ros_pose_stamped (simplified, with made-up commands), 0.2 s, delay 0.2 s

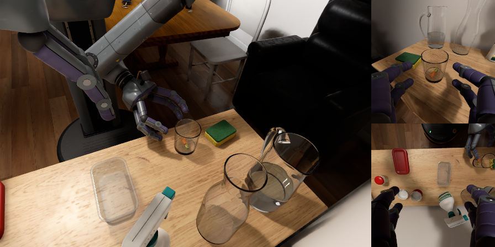R 720 -140 342, 0 0 -100, 0 100 0, 151, tips 22 -87 176, 22 87 176, -22 87 176, -22 -87 176. L 568 147 74, 80 47 -37, 50 -87 0, 92, tips 22 54 176, 22 -57 176, -22 -57 176, -22 57 176. Camera 975 -81 551, -57 40 -71, 47 87 11
right_pose: {position: {x: 0.7202, y: -0.1403, z: 0.3416}, orientation: {x: 0.000, y: -1.000, z: 0.000, w: 0.000}}
right_gripper: {position: 0.1513}
right_thumb: {thumb_x: 0.0221, thumb_y: -0.0874, thumb_z: 0.1760}
right_index: {index_x: 0.0221, index_y: 0.0872, index_z: 0.1761}
right_middle: {middle_x: -0.0221, middle_y: 0.0872, middle_z: 0.1761}
right_ring: {ring_x: -0.0221, ring_y: -0.0872, ring_z: 0.1761}
left_pose: {position: {x: 0.5678, y: 0.1472, z: 0.0741}, orientation: {x: -0.801, y: -0.214, z: -0.540, w: 0.147}}
left_gripper: {position: 0.0919}
left_thumb: {thumb_x: 0.0221, thumb_y: 0.0538, thumb_z: 0.1757}
left_index: {index_x: 0.0221, index_y: -0.0573, index_z: 0.1761}
left_middle: {middle_x: -0.0221, middle_y: -0.0573, middle_z: 0.1761}
left_ring: {ring_x: -0.0221, ring_y: 0.0572, ring_z: 0.1761}

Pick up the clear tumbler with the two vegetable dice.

right_pose: {position: {x: 0.7203, y: -0.1399, z: 0.3416}, orientation: {x: 0.000, y: -1.000, z: 0.000, w: 0.000}}
left_pose: {position: {x: 0.6096, y: 0.1688, z: 0.0558}, orientation: {x: -0.801, y: -0.213, z: -0.539, w: 0.147}}
left_gripper: {position: 0.0826}
left_thumb: {thumb_x: 0.0221, thumb_y: 0.0496, thumb_z: 0.1757}
left_index: {index_x: 0.0221, index_y: -0.0503, index_z: 0.1761}
left_middle: {middle_x: -0.0221, middle_y: -0.0503, middle_z: 0.1761}
left_ring: {ring_x: -0.0221, ring_y: 0.0502, ring_z: 0.1761}
